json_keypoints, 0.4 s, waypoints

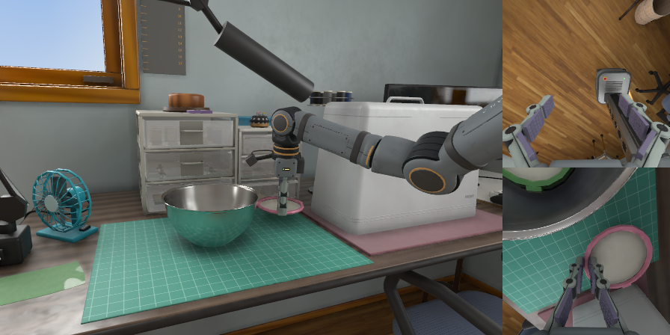R 527 -538 66, 6 -12 -99, 37 -92 13, 10. L 403 336 304, 0 0 -100, 0 -100 0, 106. Camera 299 211 329, 38 -90 -20, -92 -40 2
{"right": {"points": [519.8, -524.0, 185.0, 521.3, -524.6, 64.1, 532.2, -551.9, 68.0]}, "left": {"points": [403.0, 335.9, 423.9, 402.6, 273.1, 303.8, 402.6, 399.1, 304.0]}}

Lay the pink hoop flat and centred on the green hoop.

{"right": {"points": [519.4, -498.6, 278.5, 527.9, -507.7, 158.7, 539.7, -523.4, 162.4]}, "left": {"points": [401.7, 336.7, 424.0, 401.6, 273.8, 304.0, 401.6, 399.8, 304.0]}}
